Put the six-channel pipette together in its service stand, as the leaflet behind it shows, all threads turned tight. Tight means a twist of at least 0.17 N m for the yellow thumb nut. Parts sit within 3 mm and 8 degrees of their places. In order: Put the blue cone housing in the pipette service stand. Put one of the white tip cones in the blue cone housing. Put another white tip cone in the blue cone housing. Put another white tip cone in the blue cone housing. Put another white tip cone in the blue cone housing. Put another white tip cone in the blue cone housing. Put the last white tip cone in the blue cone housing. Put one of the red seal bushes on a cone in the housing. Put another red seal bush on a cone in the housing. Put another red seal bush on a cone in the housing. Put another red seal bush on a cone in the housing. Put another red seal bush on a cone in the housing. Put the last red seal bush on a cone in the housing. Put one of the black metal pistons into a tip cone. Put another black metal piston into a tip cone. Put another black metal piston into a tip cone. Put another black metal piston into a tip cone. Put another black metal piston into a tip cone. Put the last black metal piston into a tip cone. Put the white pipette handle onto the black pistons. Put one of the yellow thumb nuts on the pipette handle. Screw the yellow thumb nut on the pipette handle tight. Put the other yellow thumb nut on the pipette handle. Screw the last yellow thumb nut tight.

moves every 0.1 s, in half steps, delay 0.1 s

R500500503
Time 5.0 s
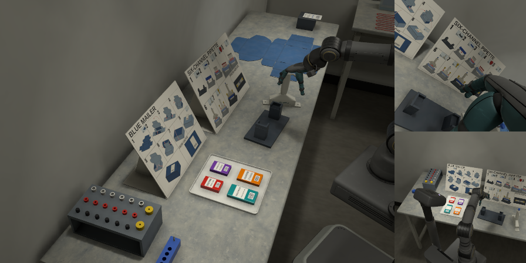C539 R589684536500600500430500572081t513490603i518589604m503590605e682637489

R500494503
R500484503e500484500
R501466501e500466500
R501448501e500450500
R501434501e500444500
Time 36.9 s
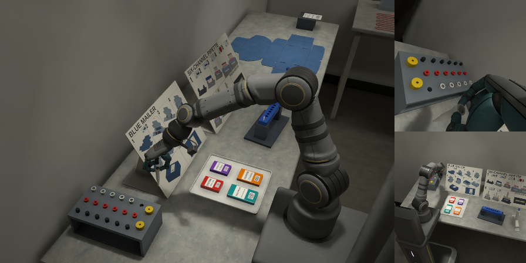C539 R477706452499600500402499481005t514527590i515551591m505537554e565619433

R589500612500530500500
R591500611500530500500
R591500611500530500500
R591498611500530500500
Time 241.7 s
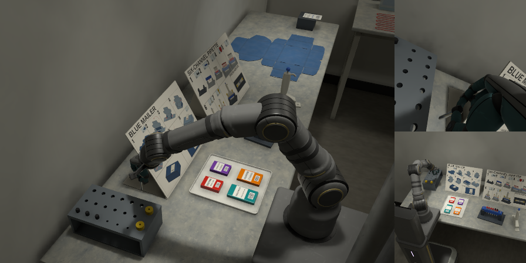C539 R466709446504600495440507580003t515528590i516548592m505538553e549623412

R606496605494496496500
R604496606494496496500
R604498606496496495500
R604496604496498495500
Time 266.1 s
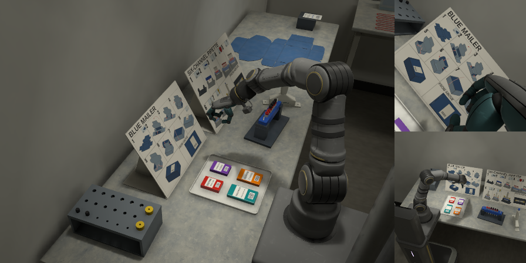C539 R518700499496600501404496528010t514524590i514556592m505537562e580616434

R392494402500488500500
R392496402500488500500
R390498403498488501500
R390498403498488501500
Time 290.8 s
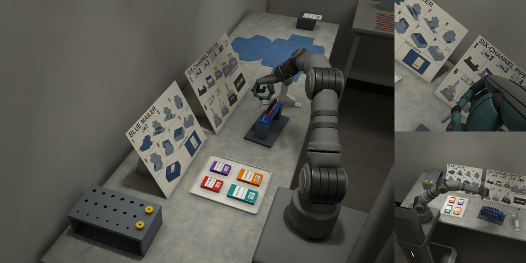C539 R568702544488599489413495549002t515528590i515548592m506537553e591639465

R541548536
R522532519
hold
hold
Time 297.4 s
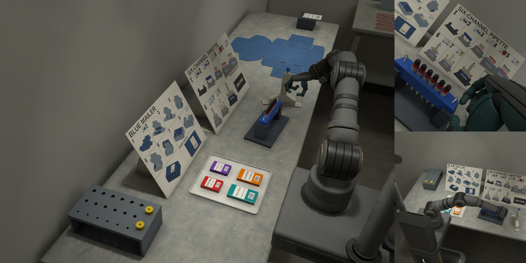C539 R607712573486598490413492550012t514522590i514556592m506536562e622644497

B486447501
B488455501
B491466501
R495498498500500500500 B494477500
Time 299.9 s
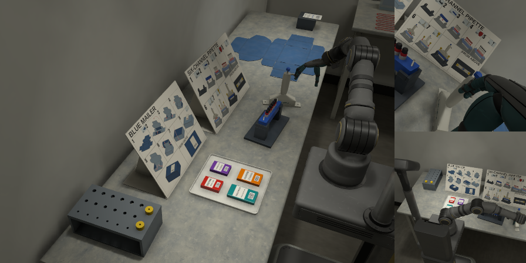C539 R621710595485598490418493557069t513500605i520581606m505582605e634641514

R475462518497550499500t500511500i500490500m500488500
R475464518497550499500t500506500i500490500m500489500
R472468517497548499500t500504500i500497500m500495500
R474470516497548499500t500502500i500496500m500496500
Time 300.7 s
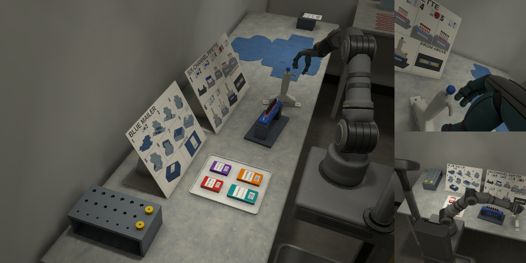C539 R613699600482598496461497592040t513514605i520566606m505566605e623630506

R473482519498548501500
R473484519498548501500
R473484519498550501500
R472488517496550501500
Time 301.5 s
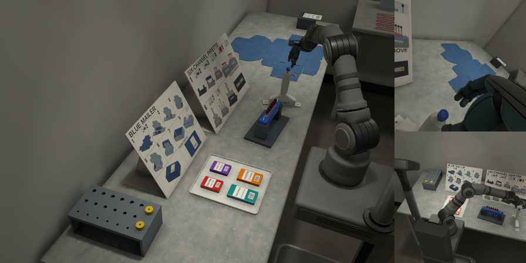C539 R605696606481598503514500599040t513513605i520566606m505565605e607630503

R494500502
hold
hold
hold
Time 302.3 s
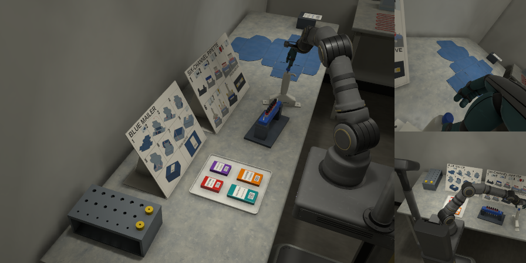C539 R604699607481598503513500599032t513518604i520563605m505563605e608631504

R499580498t500497500i500501500
R500580500500498500500
R500562500
R500538500t500503500i500497500m500497500
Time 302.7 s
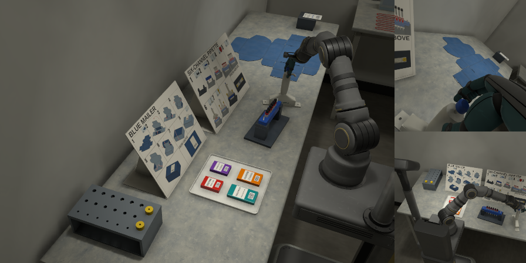C539 R604712607480598502511500599036t513515604i520563605m505563605e610634508

R498518501t500505500i500495500m500495500
Ri500495500m501495500
Rt500504500i500495500m501495500
Rt500504500i500495500m500495500
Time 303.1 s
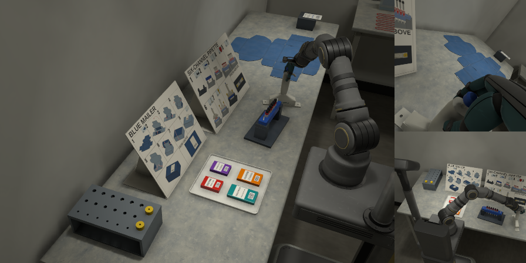C539 R604714607480598502511500599026t513520604i520558605m506558605e610635509

Ri500495500m500494500
Rt500504500i500495500m500494500
Rt500499500i500495500m500500499
Rt500501500i500499500m500498499
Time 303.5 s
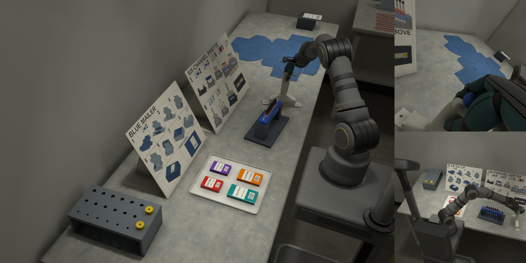C539 R604714607480598502511500599021t513520605i520553606m506554605e610635509

R499500498t501509498i499497499m499495498
Rt501517495i499494497m499492497
Rt502521494i499491497m499490496
Rt502519494
R500484500m500490496
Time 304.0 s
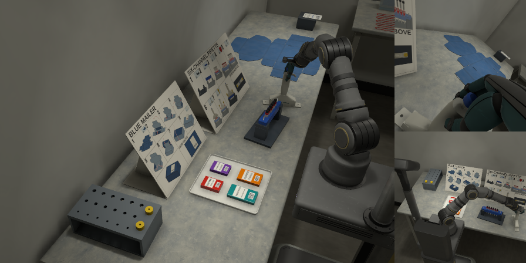C539 R604714607480598502511500599017t513523604i520552605m505553605e610635509

R500456500i498491497
R494428500500492500500
R487412499500478500500
R476408492500464500500
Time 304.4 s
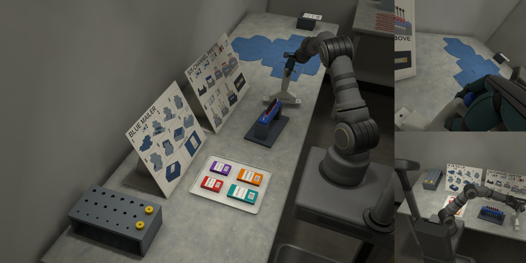C539 R603705607480598501507500600017t513523604i520552605m505553605e610632506

R463412482500456500500
R453420471500454500500
R445430461500452500500
R439442452500452500500
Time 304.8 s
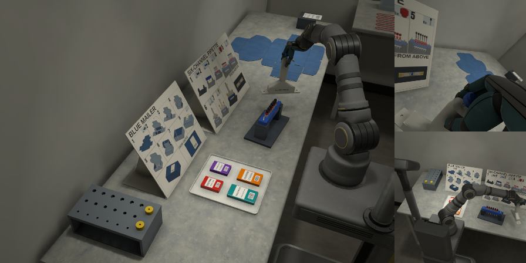C539 R596692603481598496482500598017t513523604i520552605m505553605e614628503

R437452445500452500500
R435460439498452501500
R435466435498452501500
R439470433498452501500
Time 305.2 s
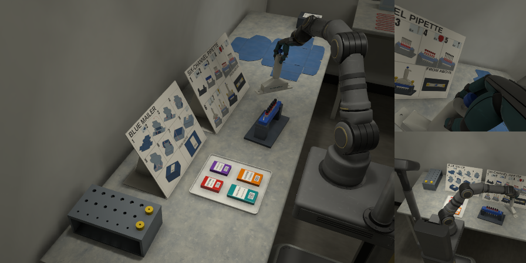C539 R586685593483598491456500590017t513523604i520552605m505553605e615624498

R444470429500454500500
R451472425500454500500
R458474417500452500500
R473476410498452501500
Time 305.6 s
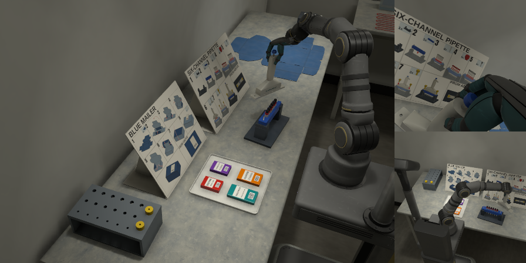C539 R578681581486598487434500576017t513523604i520553605m505553605e616621493

R485476403498452501500t500518494
R496484403498456501500
R501494412500460500500
R503500433500470500500
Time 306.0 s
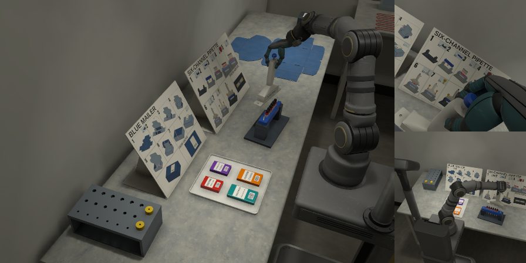C539 R577678565489598484418500557017t512523604i520552605m505553605e618617485

R500502460498480501500
hold
hold
hold
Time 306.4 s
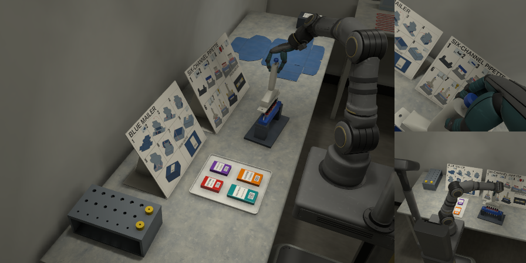C539 R577679560490598483413500549017t512523604i520552605m505553605e619616483

R500498500
hold
R504500499
R507502495502502499500
R511504494
R510504492
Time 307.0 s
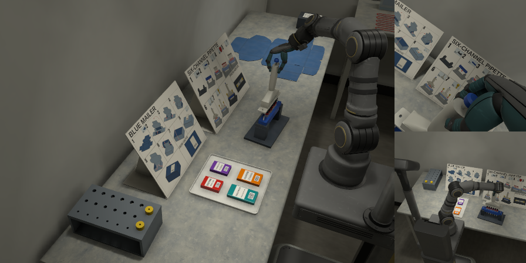C539 R578679560490598483413500550017t512523604i520552605m505553605e619616482

R510504492502500499500
R507508495
R503510497
R502512499
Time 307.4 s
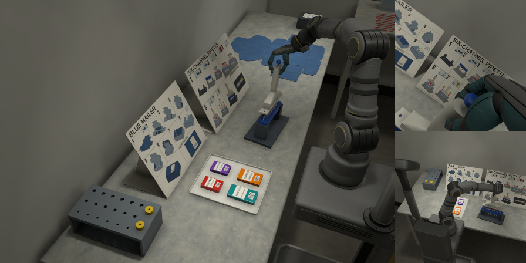C539 R579680559490598484413500550017t512523604i520552605m505553605e619615481

R500514500
R500514500
R498514501
R498514501
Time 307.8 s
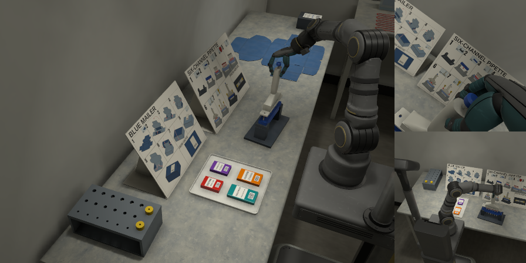C539 R580682558490598484413500550017t512523604i520552605m505553605e619615481

R498514501
R500514500
R500514500
R500514500
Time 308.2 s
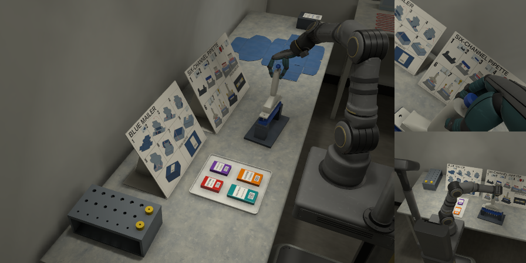C539 R580685558490598484413500550017t512523604i520552605m505553605e619616482

R498516501
R498516501
R498514501
R500514500
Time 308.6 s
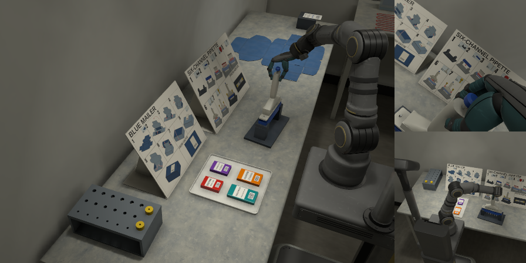C539 R580688558490598484413500550017t512523604i520552605m505553605e619616483

hold
hold
hold
hold
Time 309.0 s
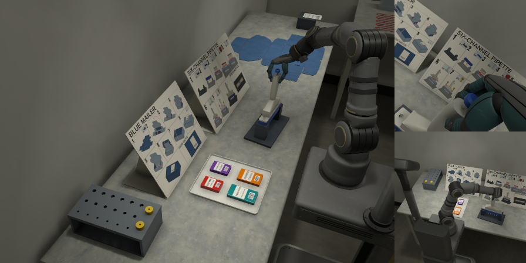C539 R580689558490598484413500550018t513523604i520553605m506553606e619616483

hold
Rt502515496i499493498m500491497
R498500501t501506499i500497499m500497499
Rt500499500i500501500m500501500
hold
Rt500499500i500502500m500502500
R498496501t500498500i500502500m500502500
R500474500t500495500i500506500m500506500
R500448500t500495500i500507500m500506500
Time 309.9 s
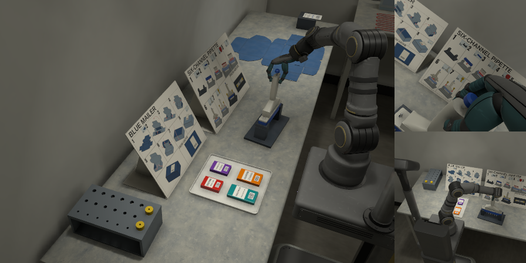C539 R580688558490598484413500550025t513519605i520556605m506557606e619616483

R500422500t500498500i500505500
R494410496499500498500
R473424478501498497500
R447450456500494496500
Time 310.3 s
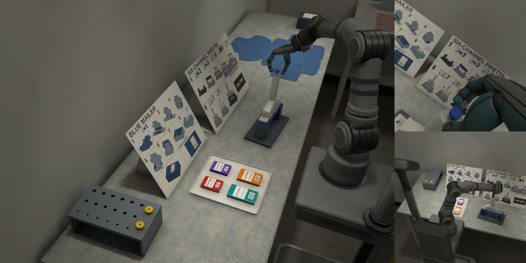C539 R579677558491598484413500550032t512517604i520561605m506562606e620615480

R420484434500492494500
R402510419500490494500
R393526414499488492500
R390534411499488492500
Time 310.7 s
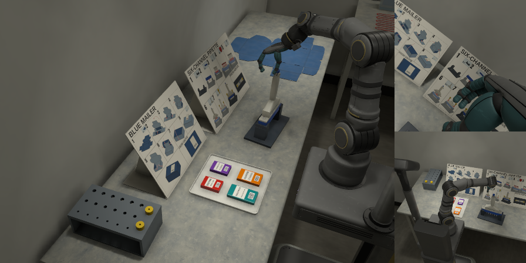C539 R565675546496599484411503545032t513517604i520561605m506562606e619613472

R389536409500488489500
R390538406500488489500
R394538405500488489500
R397538402501488491500
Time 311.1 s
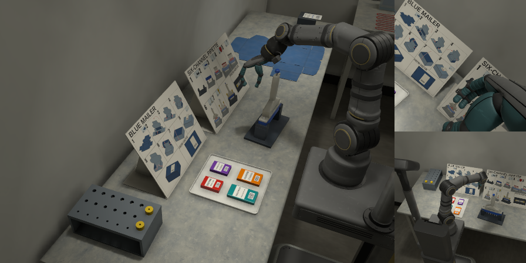C539 R548681531503599484408509539032t513517604i520561605m506562606e617613470

R400540398501488491500
R403540395501488491500
R405540394500488494500
R407538394500490496500
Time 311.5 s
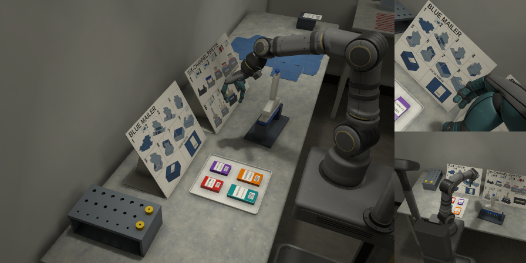C539 R532688514509598485407514533032t513517604i520561605m506562606e613614470

R410538391503490497500
R412538390503490497500
R411538388504488499500
R414540389504490500500
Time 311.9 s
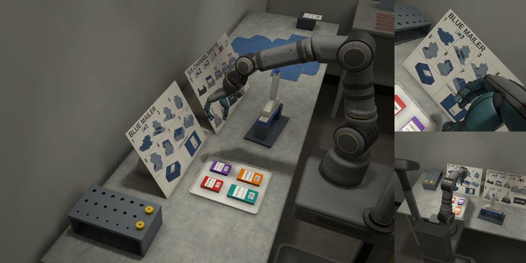C539 R519693498512598487405515528032t513517604i520561605m506562606e608615472

R413540387505490502500
R417540386504490505500
R417538386505490507500
R419538385505490507500
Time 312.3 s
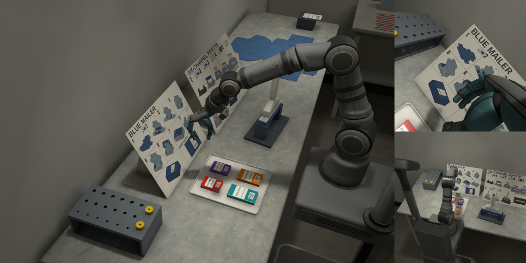C539 R504700477511599491403513523032t513517604i520561605m506562606e596619471

R419538385505490509500
R419540385505490509500
R421540384506490511500
R421538384506490511500
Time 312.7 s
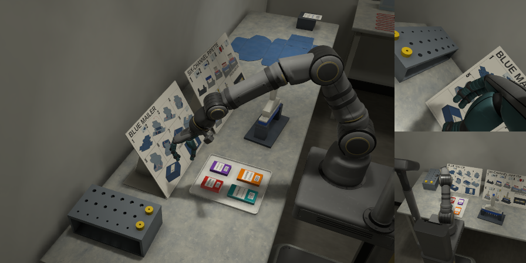C539 R491707459508600494402509517032t513517604i520561605m506562606e584625465

R421538384506490511500
R421538386505490509500
R423540392505490509500
R428542399505490509500
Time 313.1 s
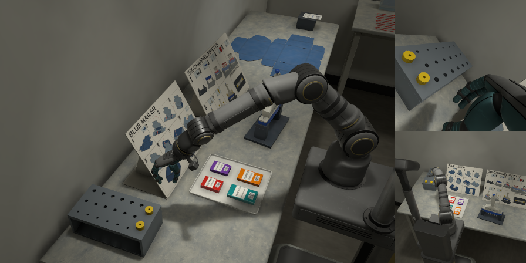C539 R478713440504600498401504512032t513517604i520561605m506562606e573635456

R438544414503492507500
R451542433502492506500
R470530460
hold
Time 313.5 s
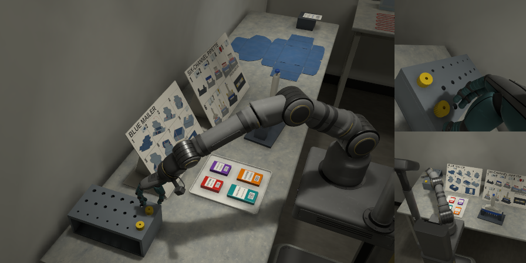C539 R469720427501600500400501508032t513517604i520561605m506562606e566647449

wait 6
R501498504
hold
hold
hold
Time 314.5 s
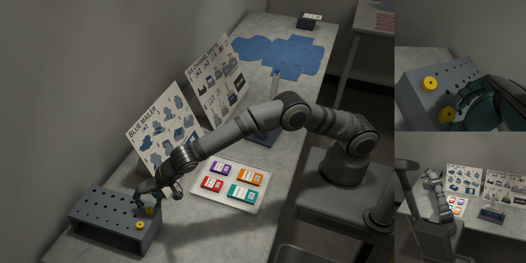C539 R468721427500600500400500507032t513517604i520561605m506562606e566648449

R499504503
R499510503
R499518503
R499522503
R501522502
